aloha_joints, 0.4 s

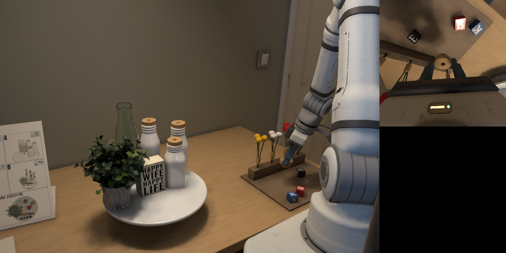R joints 42 22 134 43 25 -110, 395 -219 104, 27 14 -95, -47 88 0, 44. Torso joints 561. Base. Camera -209 559 591, 79 -49 -37, -53 -85 0
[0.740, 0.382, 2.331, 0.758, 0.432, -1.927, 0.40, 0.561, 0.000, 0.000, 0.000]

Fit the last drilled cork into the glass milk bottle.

[0.585, 0.109, 2.414, 0.454, 0.543, -1.464, 0.31, 0.561, 0.000, 0.000, 0.000]
